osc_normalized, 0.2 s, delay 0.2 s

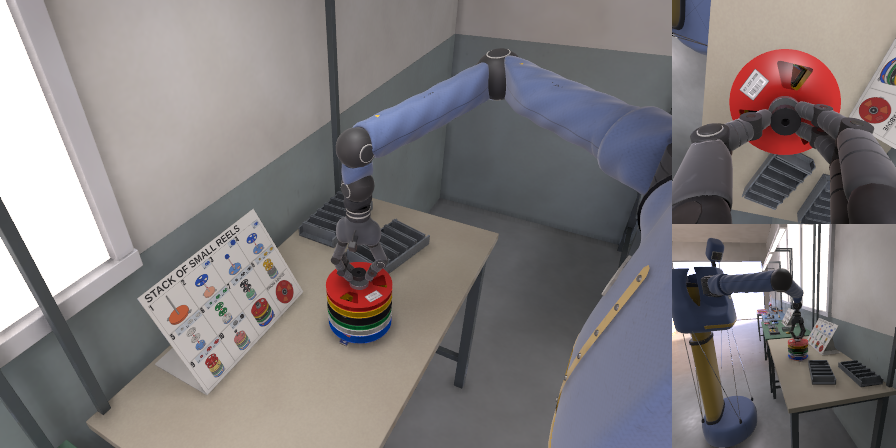R 693 -224 192, 0 1 -100, 97 26 0, 29, tips 0 -27 176, 15 23 177, -15 26 178. Base. Camera 208 611 1040, 45 -68 -58, -85 -52 -4

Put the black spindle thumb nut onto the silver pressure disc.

[-0.003, -0.004, -0.003, -0.010, -0.005, -0.002, 0.51, 0.000, -0.010, -0.001, 0.000, 0.014, 0.001, 0.000, 0.014, 0.000, 0.000, 0.000, 0.000]
